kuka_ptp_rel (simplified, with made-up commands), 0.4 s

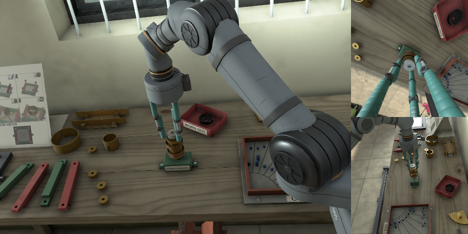R joints 15 35 51 72 -18 67 131, 504 -397 960, 0 -1 -100, -33 -95 1, 43. Torso joints 822. Camera 349 396 1626, 14 -79 -60, -99 -7 -13

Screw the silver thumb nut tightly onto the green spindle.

PTP_REL {A1 5.72, A2 -7.38, A3 -1.86, A4 4.00, A5 0.88, A6 -2.85, A7 -47.50}
